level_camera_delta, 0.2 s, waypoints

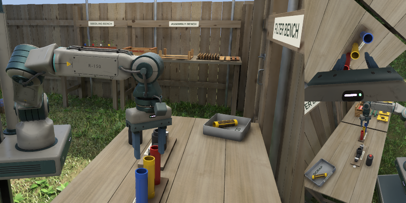R -7 330 687, 1 100 1, -91 2 -41, 59. Camera 479, 0 27 96, 100 0 0

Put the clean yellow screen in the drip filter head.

R500532501500500500497
